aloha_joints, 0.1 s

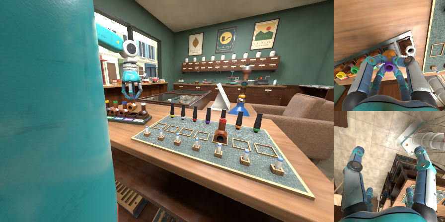R joints 89 83 -52 121 118 -105 -26, 341 -299 1128, 0 0 -100, 0 100 0, 126, tips 0 -73 123, 72 0 123, 0 72 123, -72 0 123. L joints 72 122 -90 102 -70 71 -33, 271 637 971, 1 0 -100, 91 -41 1, 14, tips 0 14 123, 14 0 123, 0 -14 122, -13 0 123. Torso joints 427. Base. Head 58 16. Camera 126 80 1066, 50 82 -28, 85 -53 0
[1.250, 2.133, -1.567, 1.780, -1.230, 1.248, -0.577, 0.11, 0.000, 0.014, 0.123, 0.014, 0.000, 0.123, 0.000, -0.014, 0.122, -0.013, 0.000, 0.123, 1.547, 1.451, -0.903, 2.119, 2.061, -1.833, -0.451, 1.00, 0.000, -0.073, 0.123, 0.072, 0.000, 0.123, 0.000, 0.072, 0.123, -0.072, 0.000, 0.123, 0.427, 0.000, 0.000, 0.000, 1.018, 0.287]

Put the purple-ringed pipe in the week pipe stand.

[1.247, 2.130, -1.571, 1.780, -1.231, 1.240, -0.577, 0.00, 0.000, 0.007, 0.120, 0.004, 0.000, 0.117, 0.000, -0.006, 0.118, -0.002, 0.000, 0.118, 1.547, 1.450, -0.903, 2.119, 2.061, -1.833, -0.451, 1.00, 0.000, -0.073, 0.123, 0.072, 0.000, 0.123, 0.000, 0.072, 0.123, -0.072, 0.000, 0.123, 0.427, 0.000, 0.000, 0.000, 1.017, 0.288]
